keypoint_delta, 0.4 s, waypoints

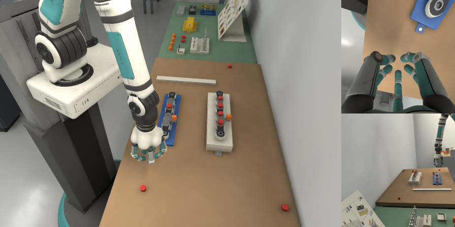R -78 692 518, 0 100 1, 76 1 -65, 31, tips 0 -23 146, 22 -8 147, 14 19 147, -14 19 146, -22 -7 146. Base. Camera 1620, 0 69 72, 100 0 0

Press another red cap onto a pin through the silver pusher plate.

R478511411500501503501500491t500500500i500500500m500500500r500500500l500500500 B500500500
